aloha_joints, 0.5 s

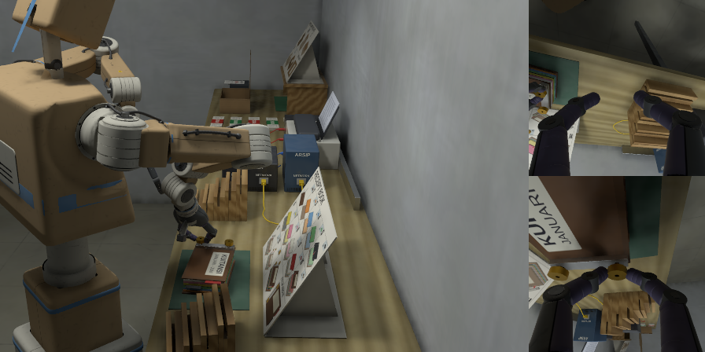R joints 82 14 -118 117 -49 -50 58, 351 -67 80, 45 28 -85, -54 84 -1, 20, tips 0 -18 146, 0 18 146. L joints 101 20 -109 129 -71 -22 85, 347 134 172, 32 -13 -94, 38 93 0, 40, tips 0 28 146, 0 -28 147. Torso joints 551. Base. Camera -487 -1274 859, 61 69 -37, 75 -66 2
[1.761, 0.341, -1.894, 2.253, -1.236, -0.383, 1.484, 0.32, 0.000, 0.028, 0.146, 0.000, -0.028, 0.147, 1.434, 0.241, -2.062, 2.047, -0.860, -0.874, 1.014, 0.16, 0.000, -0.018, 0.146, 0.000, 0.018, 0.146, 0.551, 0.000, 0.000, 0.000]

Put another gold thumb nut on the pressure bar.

[1.761, 0.341, -1.895, 2.253, -1.236, -0.383, 1.484, 0.32, 0.000, 0.029, 0.146, 0.000, -0.029, 0.147, 1.429, 0.244, -2.065, 2.044, -0.849, -0.877, 1.002, 0.04, 0.000, -0.014, 0.144, 0.000, 0.011, 0.144, 0.551, 0.000, 0.000, 0.000]
